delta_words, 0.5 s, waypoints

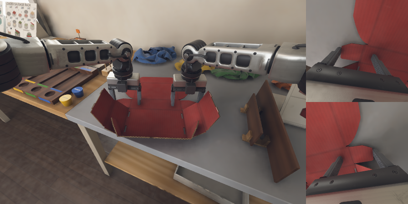R 132 367 421, 2 100 1, 100 -2 -5, 92. L -109 367 432, -3 100 0, 100 3 -4, 92. Base. Head 2 41. Camera 383, 0 65 76, 100 0 0

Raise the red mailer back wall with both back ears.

R left 3 down 5 tipright 1 close 3 L right 9 up 6 tipaway 1 tipleft 13 close 4 B500500500
